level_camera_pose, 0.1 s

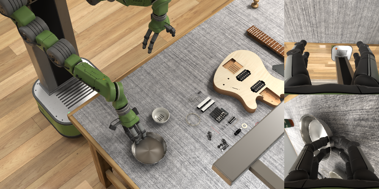R -45 1495 776, 39 81 -44, -54 58 61, 0, tips 18 -6 146, 18 7 146, -18 8 146, -18 -6 146. L 49 1330 1196, 0 100 0, -75 0 -66, 126, tips 18 74 147, 18 -74 147, -18 -74 147, -18 74 147. Camera 1523, -2 83 56, 100 2 0
R489874444539581456446558561000t500500500i500500500m500500500r500500500 L512833549500600500425500434126t500500500i500500500m500500500r500500500

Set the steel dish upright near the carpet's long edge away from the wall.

R489873444539581456446559561000t501523486i500470481m500470481r500530480
